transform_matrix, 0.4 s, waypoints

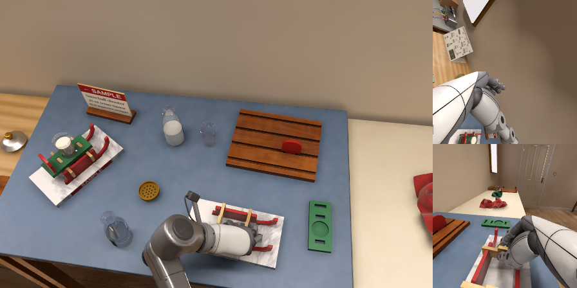R 381 -350 65, 46 -30 -84, -44 -90 8, 3, tips 17 40 134, 26 59 136, 7 59 135, -11 47 60. L 551 350 654, 58 -80 -17, -72 -60 35, 104, tips 9 10 133, 25 -112 135, 6 -113 135, -11 -113 131. Camera 28 -282 996, 55 -2 -83, -11 -99 -5
right matrix: 0.774 -0.439 0.457 0.381 -0.333 -0.895 -0.296 -0.350 0.539 0.077 -0.839 0.065; gripper: 0.003; thumb: 0.017 0.040 0.134; index: 0.026 0.059 0.136; middle: 0.007 0.059 0.135; ring: -0.011 0.047 0.060
left matrix: 0.381 -0.720 0.581 0.551 0.086 -0.598 -0.797 0.350 0.921 0.353 -0.166 0.654; gripper: 0.104; thumb: 0.009 0.010 0.133; index: 0.025 -0.112 0.135; middle: 0.006 -0.113 0.135; ring: -0.011 -0.113 0.131

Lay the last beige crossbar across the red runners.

right matrix: 0.775 -0.439 0.456 0.380 -0.334 -0.895 -0.295 -0.350 0.537 0.077 -0.840 0.064; gripper: 0.004; thumb: 0.017 0.039 0.134; index: 0.026 0.060 0.136; middle: 0.008 0.060 0.135
left matrix: 0.380 -0.720 0.580 0.551 0.085 -0.598 -0.797 0.350 0.921 0.352 -0.166 0.654
